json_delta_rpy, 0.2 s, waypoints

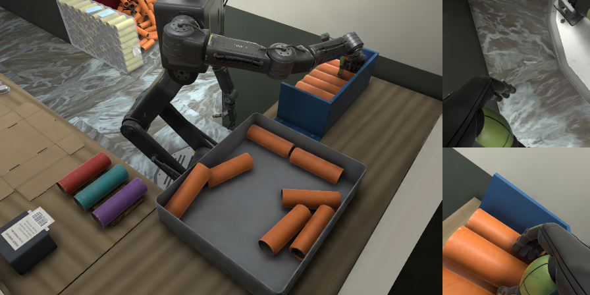R 598 134 911, -4 13 -99, 42 90 10, 58, tips 16 9 125, 21 82 125, 4 81 125, -13 83 122, -27 82 109. L 36 344 354, -68 15 -72, -74 -9 67, 96, tips 15 12 123, 21 -106 124, 4 -106 125, -13 -107 122, -28 -104 102. Base. Camera 398 -1139 1685, -17 68 -71, 97 23 -1

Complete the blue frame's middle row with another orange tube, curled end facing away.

{"right": {"position": {"x": 0.4, "y": 0.0, "z": -2.5}, "rotation": {"roll": -0.6, "pitch": -0.1, "yaw": -0.5}, "grip": 0.71, "thumb": {"thumb_x": -1.0, "thumb_y": -6.0, "thumb_z": 0.0}, "index": {"index_x": -0.1, "index_y": 3.4, "index_z": 0.1}, "middle": {"middle_x": 0.0, "middle_y": 5.0, "middle_z": 1.0}, "ring": {"ring_x": 0.0, "ring_y": 2.7, "ring_z": 0.1}, "little": {"little_x": -0.1, "little_y": 0.7, "little_z": -0.1}}, "left": {"position": {"x": 0.0, "y": -0.4, "z": 0.7}, "rotation": {"roll": 0.1, "pitch": 0.0, "yaw": 0.0}, "thumb": {"thumb_x": -0.1, "thumb_y": 0.0, "thumb_z": 0.0}}, "base": {"forward": 0.5, "left": 0.2, "turn_left": 0.0}}
